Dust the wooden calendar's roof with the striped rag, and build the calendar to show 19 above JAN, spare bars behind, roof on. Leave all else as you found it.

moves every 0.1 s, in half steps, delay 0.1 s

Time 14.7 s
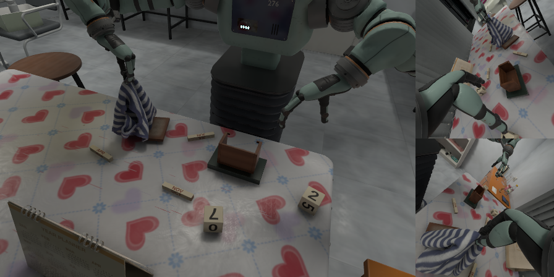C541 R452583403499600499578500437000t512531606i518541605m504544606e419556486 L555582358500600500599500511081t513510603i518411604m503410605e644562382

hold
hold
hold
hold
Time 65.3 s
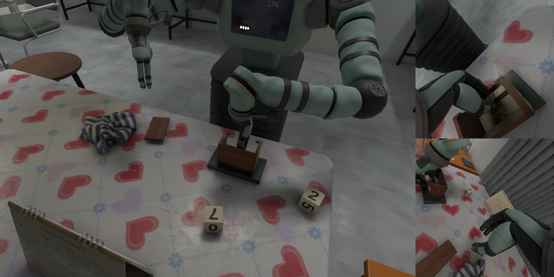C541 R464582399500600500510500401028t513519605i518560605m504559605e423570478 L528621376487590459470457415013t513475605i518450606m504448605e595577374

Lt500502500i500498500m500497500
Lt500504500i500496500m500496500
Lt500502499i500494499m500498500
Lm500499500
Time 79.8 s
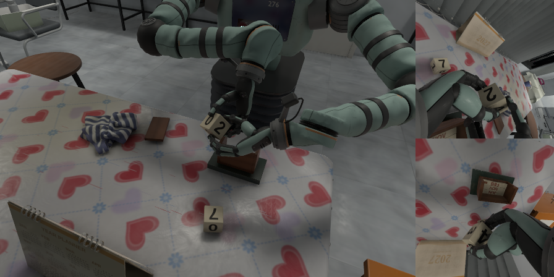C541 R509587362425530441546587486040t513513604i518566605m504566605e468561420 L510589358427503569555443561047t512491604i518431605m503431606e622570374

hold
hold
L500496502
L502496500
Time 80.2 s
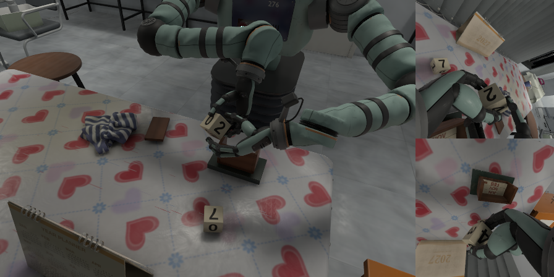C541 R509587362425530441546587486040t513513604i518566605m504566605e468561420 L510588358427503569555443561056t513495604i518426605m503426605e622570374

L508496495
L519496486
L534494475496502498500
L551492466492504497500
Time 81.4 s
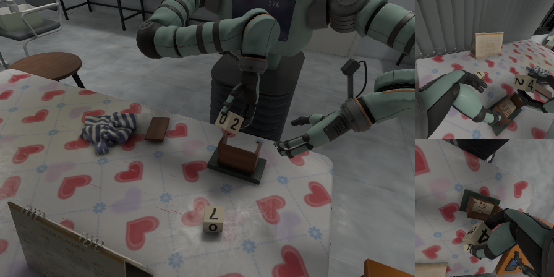C541 R520590371450559436561576523040t513513604i518566605m504566605e466565422 L551585351460570559563474574056t513495604i518426605m503426605e647550381

R535520539548458478500 L582482519441528471500
R537522537551458482500e522514498 L582486521439528471500
R535522535551460486500e531508491 L578486521441526473500
R535522535551460490500e539496485 L576486522446524475500
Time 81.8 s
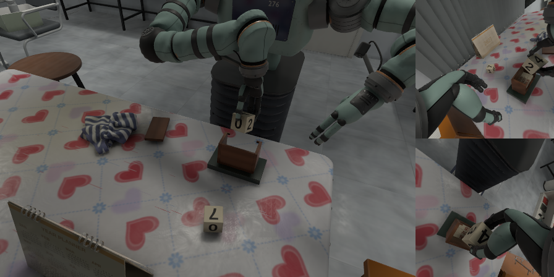C541 R530598380482588457553546571040t513513604i518566605m504566605e470567421 L572583354489597520575495566056t513495604i518426605m503426605e659536393

R533526529546464494500e545496484 L564490519456522478500
R524534518536472497500 L543492514469516485500
R511544507522482498500 L523494508481508492500
R500548496510492499500 L508496503
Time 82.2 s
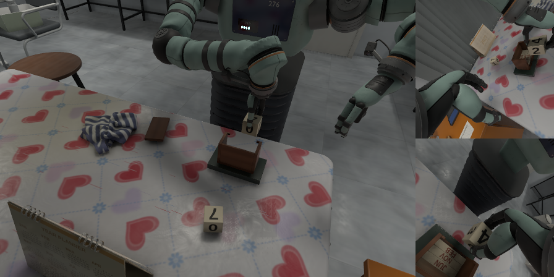C541 R535606384490597476540526588040t513513604i518565605m504566605e479568419 L581582356500600500581500559056t513495604i518426605m503426605e664524403

R495544492 L500496504500502498500
R496530494
R496516498 L498496502
hold
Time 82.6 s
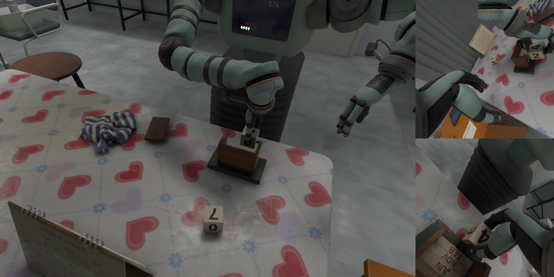C541 R534613382490597477539525589040t513513604i518565605m504566605e481572421 L581582356500600500581500559056t513495604i518426605m503426605e664524404

hold
R500496502500498500500
hold
hold
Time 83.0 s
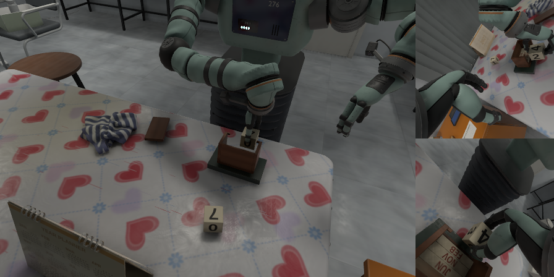C541 R534614382490597477538524589040t513513604i518565605m504566605e481572420 L581582356500600500581500559056t513495604i518426605m503426605e664524403

R500498500496502502500
R500500498494504504500
R495500490
R490498481500502502500
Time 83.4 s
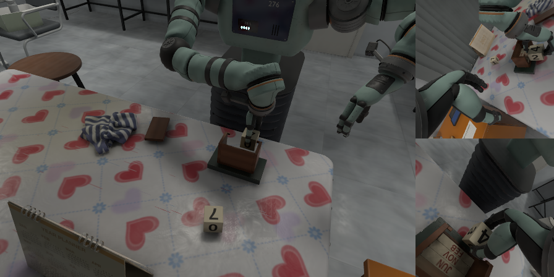C541 R533614380488596476539527588040t513513604i518565605m504566605e482572420 L581582356500600500581500559056t513495604i518426605m503426605e664524403

R490498477
R490500477
R494500478
R498498482
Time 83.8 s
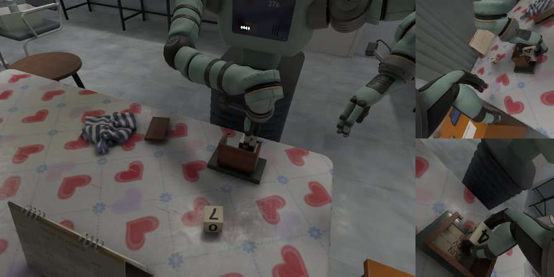C541 R532615375487596476540527588040t513513604i518565605m504566605e485570419 L581582356500600500581500559056t513495604i518426605m503426605e664524403

R503496488
R503496492
hold
hold
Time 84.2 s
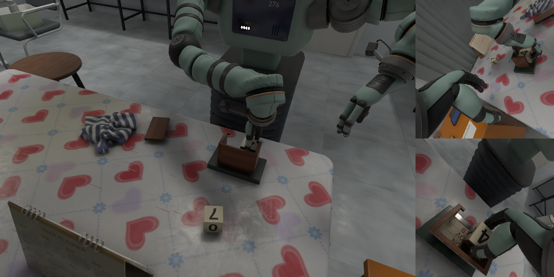C541 R533615372487596476539527588040t513513604i518565605m504566605e488569418 L581582356500600500581500559056t513495604i518426605m503426605e664524403

hold
Rt500505500i500496500m500498500
R500498502t501500500i500499500m500499500
Rt500499500i500501500m500501500
Rt500499500i500502500m500502500
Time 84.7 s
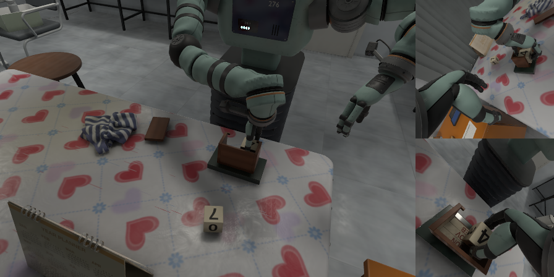C541 R533615372487596476539527588042t514512604i518566606m504567606e488569418 L581582356500600500581500559056t513495604i518426605m503426605e664524403

R498496502t500498500i500503500m500503500
Rt500497500i500503500m500503500
hold
Rt499498500
R498496504498500500500
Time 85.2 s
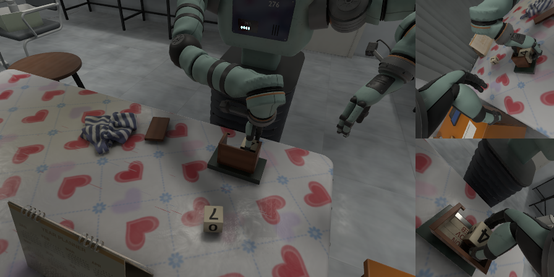C541 R533615372487596476539527588048t514509604i518570606m504570606e488569418 L581582356500600500581500559056t513495604i518426605m503426605e664524403

R498494504494498501500
R498492504484498505500
R501486508467496511500
R501488514455496516500e471526515
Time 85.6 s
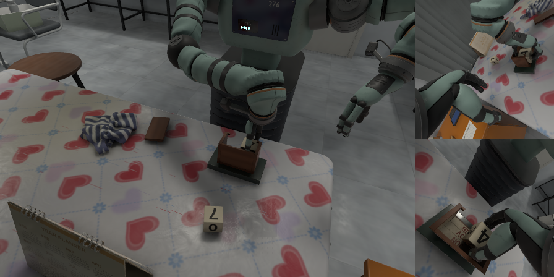C541 R533613372484591462536541584049t513508604i518570606m504570606e484571419 L581582356500600500581500559056t513495604i518426605m503426605e664524403

R502496518452498520500e479530518
R504500518452500520500e485526515
R506504518454500520500e489522513
R503504512465500515500e495518508
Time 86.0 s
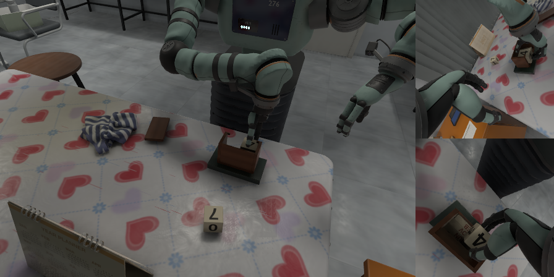C541 R533613374473571435528570566049t513508604i518570606m504570606e480577423 L581582356500600500581500559056t513495604i518426605m503426605e664524403

R498502500483500508500
R493502493
R493500489
R493500489
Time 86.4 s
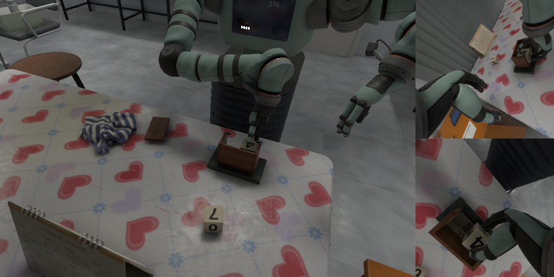C541 R532614373469561427524579557049t513508604i518570606m504570606e480578424 L581582356500600500581500559056t513495604i518426605m503426605e664524403

R493498491
R496496494498500500500
hold
R501490508
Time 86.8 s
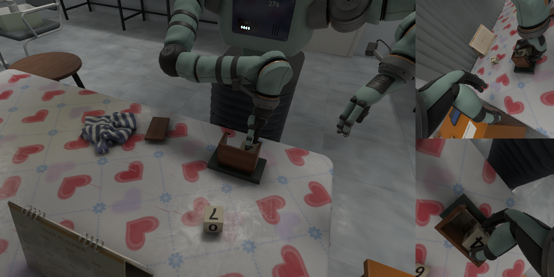C541 R532614371469561427524579556049t513508604i518570606m504571606e480578423 L581582356500600500581500559056t513495604i518426605m503426605e664524403

R506480518
R508460521
R506434520
R503422516
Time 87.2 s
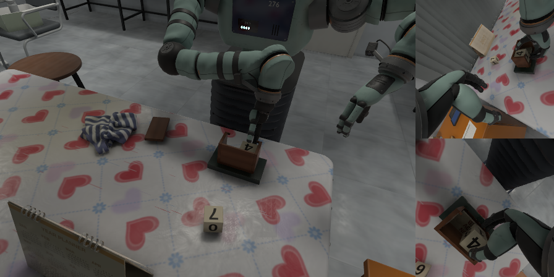C541 R533608374469561427524579556049t513508604i518570606m504570606e479572421 L581582356500600500581500559056t513495604i518426605m503426605e664524403

R503426512e494430476
R503446508e494438482
R500474504
hold
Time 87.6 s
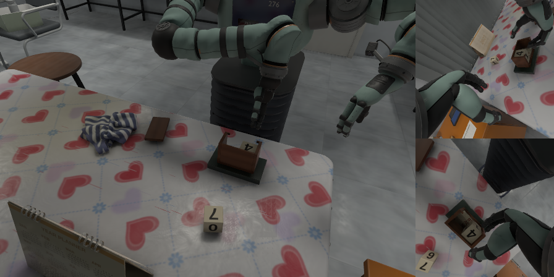C541 R534594376469561427524579556049t513508604i518570606m504570606e477560417 L581582356500600500581500559056t513495604i518426605m503426605e664524403

hold
hold
L484502497496502500500t500505500i500495500m500495500
L465510489494508499500t500506500i500494500m500494500
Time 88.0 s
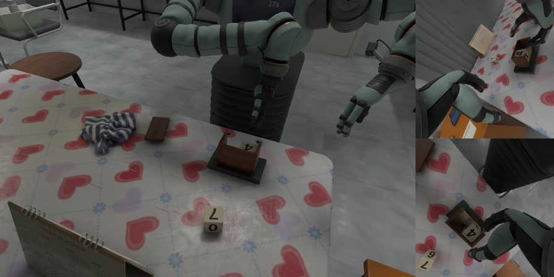C541 R534594376469561427524579556049t513508604i518570606m504570606e477560417 L581582356500600500581500558056t513495604i518426605m503426605e663526402

L438518479490516497500e470572434
L415526471486520495500
L403530468484524495500
L397532467484526495500
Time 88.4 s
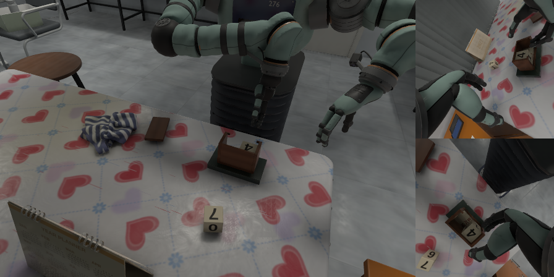C541 R534594376469561427524579556049t513508604i518570606m504570606e477560417 L566588350502600491588502547067t513500604i518421605m503421605e653544386

L397532465482526496500
L397532465482526496500
L397532467482526496500
L397532467482526496500
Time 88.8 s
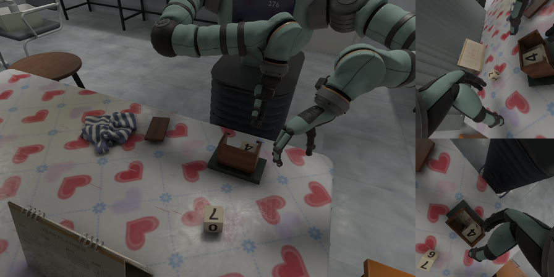C541 R534594376469561427524579556049t513508604i518570606m504570606e477560417 L543595341503598479596503529068t513501604i518421605m503421605e632558374

L397534465482526496500
L399534465482526496500
L403534466482526498500
L411536469482524498500
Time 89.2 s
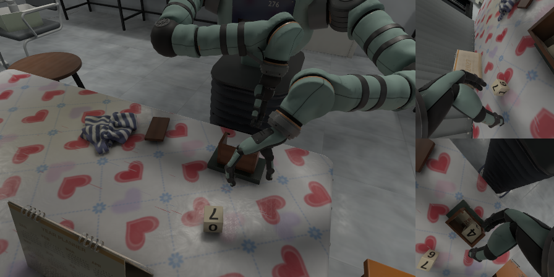C541 R534594376469561427524579556049t513508604i518570606m504570606e477560417 L517605331501594465600501506068t513501604i518421605m503420605e610565370

L434540478486518497500
L459540487490510499500
L481534494494504501500
L496524498
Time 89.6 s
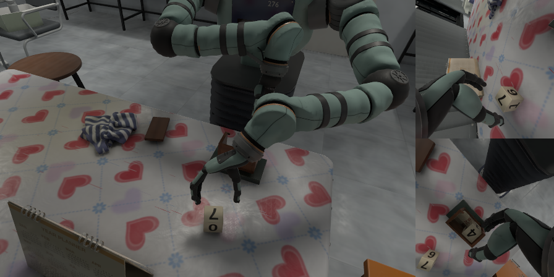C541 R534594376469561427524579556049t513508604i518570606m504570606e478560417 L507614327499591458600500497068t513501604i518421605m503420605e598570371

L500512502
hold
hold
hold
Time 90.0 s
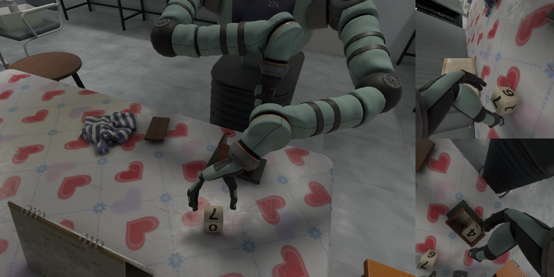C541 R534594376469561427524579556049t513508604i518570606m504570606e477560417 L507616327498591458600500497068t513501604i518421605m503420605e598571371

hold
hold
L502496502
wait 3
L498520504500502500500t500495500i500505500m500505500
